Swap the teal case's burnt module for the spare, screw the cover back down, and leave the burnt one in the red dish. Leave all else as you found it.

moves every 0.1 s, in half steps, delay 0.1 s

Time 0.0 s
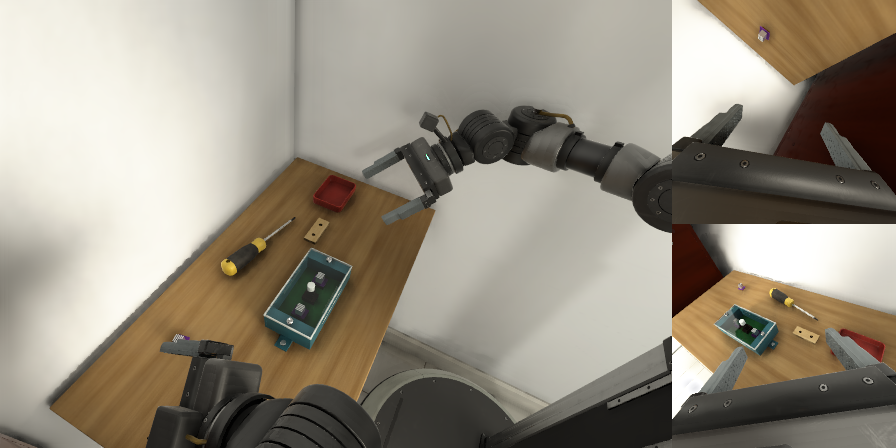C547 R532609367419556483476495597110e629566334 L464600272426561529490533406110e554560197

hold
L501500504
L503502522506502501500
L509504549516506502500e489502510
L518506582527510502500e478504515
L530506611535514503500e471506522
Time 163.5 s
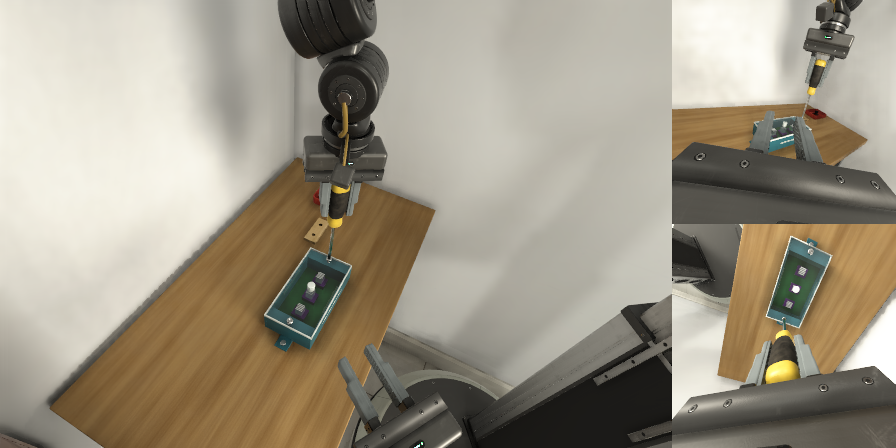C547 R513600347500600500400500493029e511499400 L519606291453500588588500547028e592565197

R498502502500620500500
R498502502498622500500
R498502502498622500500e509508507
R498502502498622500500
R500502502500622500500
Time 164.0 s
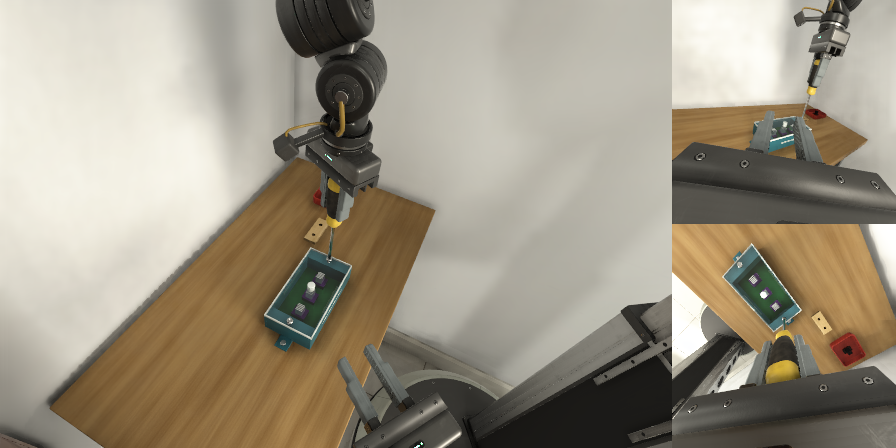C547 R512600347500600500447500585029e513501401 L519606291453500588588500547028e592565197

R500502502500622500500
R501502504498620500500e509506507
R503502504498622500500
R502502502498624500500
R502502502498622500500
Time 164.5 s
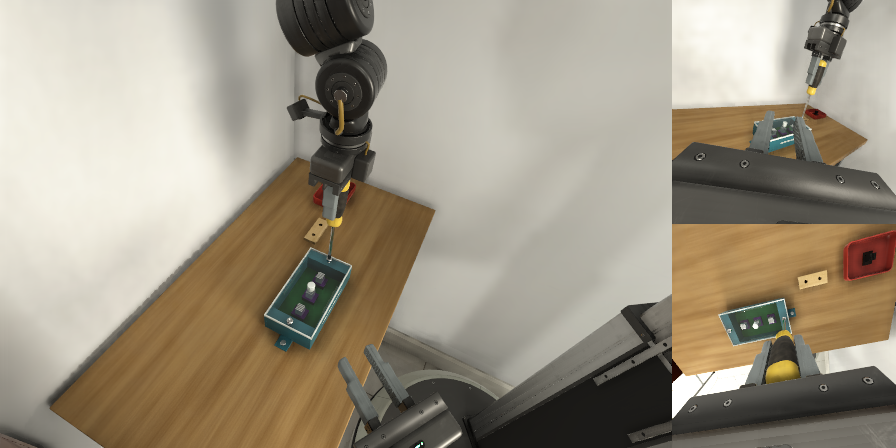C547 R512600348499600500553500585029e515503403 L519606291453500588588500547028e592565197

R502502500498620500500e507506505
R502502500498622500500
R502502498498622500500
R502502498498620500500
R502502498498622500500
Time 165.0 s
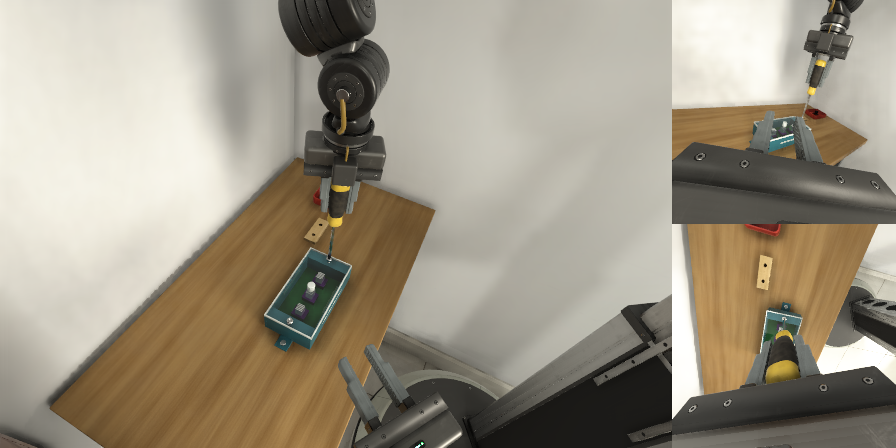C547 R513600349500600500599500489029e517505404 L519606291453500588588500547028e592565197

R502502498498620500500e504506499
R501502496500622502500
R501502496500620502500
R499502496498608502500
R500494500498550500500
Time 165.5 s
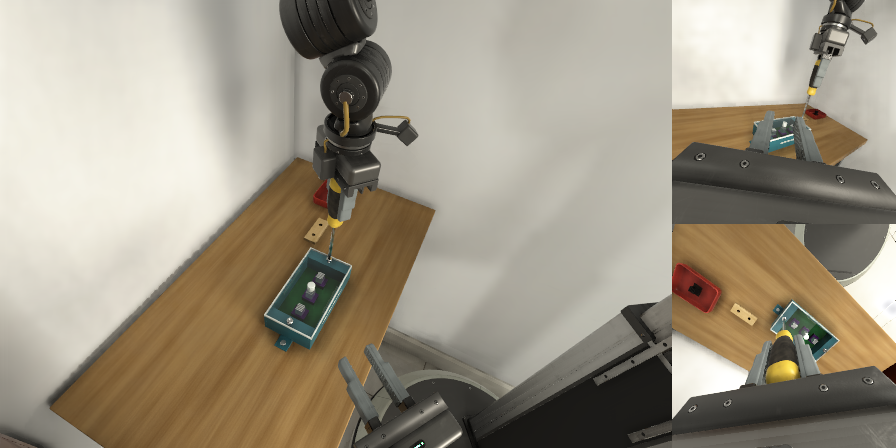C547 R514600348500600500533500406029e518508404 L519606291453500588588500547028e592565197

R498486500500484500500
R498488502500430502500e494484501
R498494502500398500500
R498498502500384500500
R498500502502382500500
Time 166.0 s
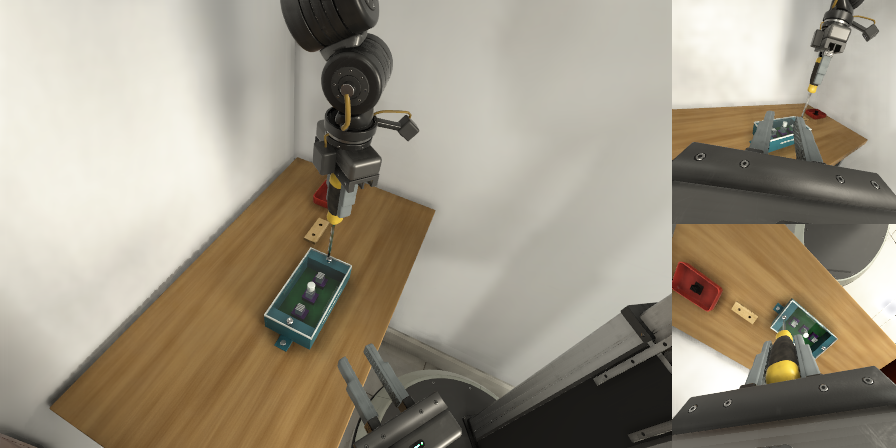C547 R514598348500600500553500415029e518506404 L519606291453500588588500547028e592565197

R498500502502382500500
R496500501500380500500e494490499
R496498499500380500500
R498498500500382502500
R498498498500380502500e494490497
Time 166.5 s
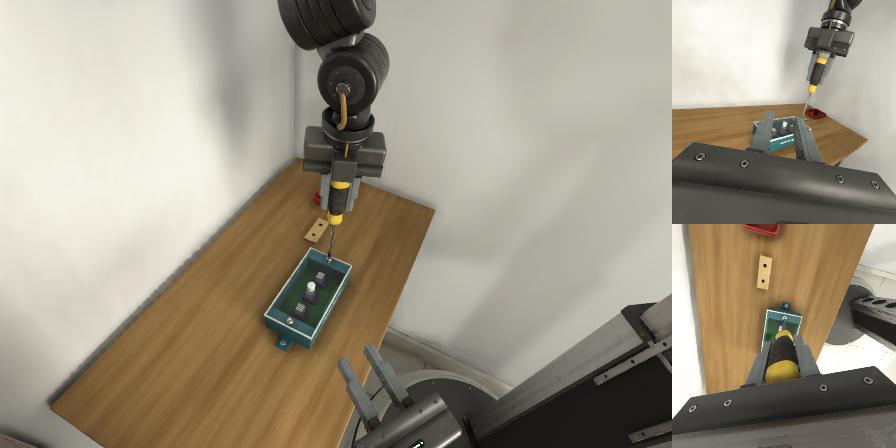C547 R513598349500600500600500510029e517504404 L519606291453500588588500547028e592565197

R498500498502380500500
R497500496502380500500
R497500496500382500500
R497498496500380500500e492488497
R500498498500380500500
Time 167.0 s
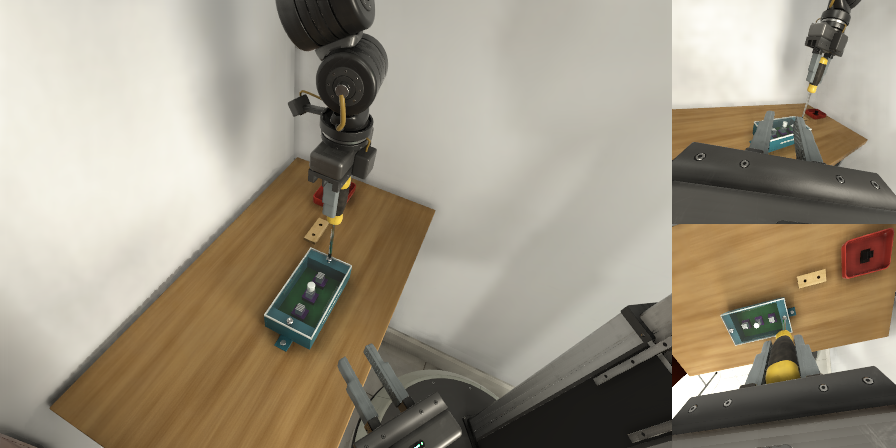C547 R512598348500600500535500594029e515502403 L519606291453500588588500547028e592565197

R502500498500382500500
R504500497500380500500
R501500496500380500500
R501498496500380500500e491490493
R504498497500382500500
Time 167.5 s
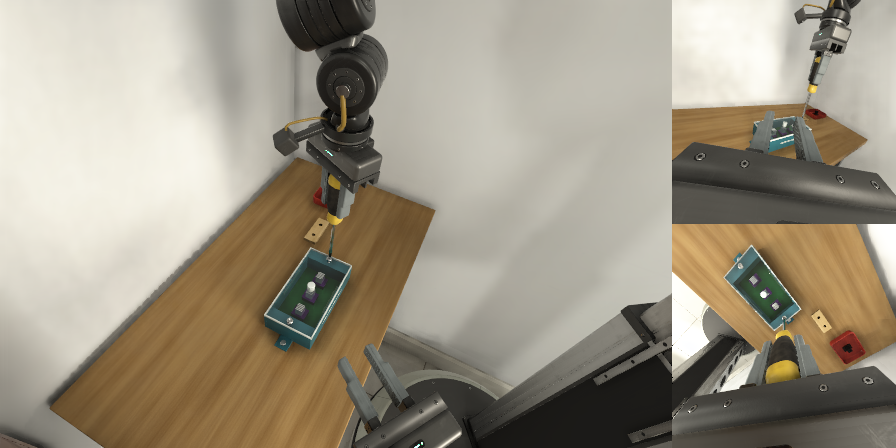C547 R512598347500600500431500572029e513501402 L519606291453500588588500547028e592565197

R504500499500390500500
R504500499500428500500
hold
R500498500500496500500
hold
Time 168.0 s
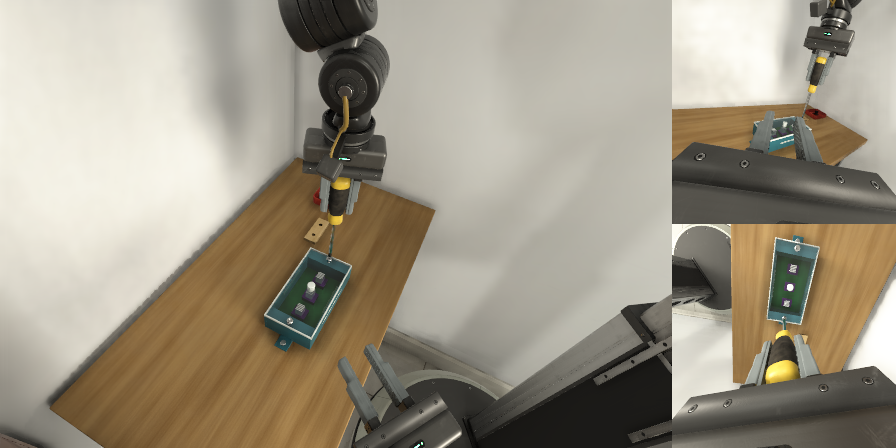C547 R513598347500600499400500505029e512499401 L519606291453500588588500547028e592565197

hold
R502508500502470500500
R502516500502452500500
R500512500500506500500e499504496
R498504500498578500500e503500504
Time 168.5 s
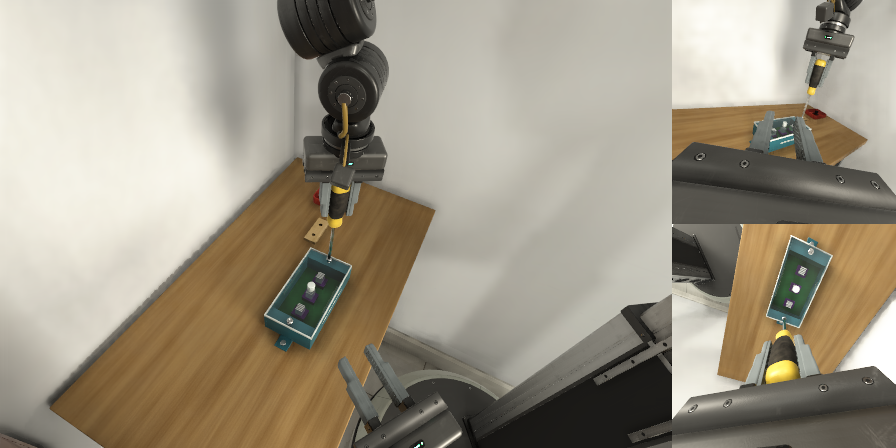C547 R513600347500600500401500486029e512500400 L519606291453500588588500547028e592565197

R496502503498614500500
R498502502500620500500
R498502502500620500500
R498502502500622500500
R498502502500622500500
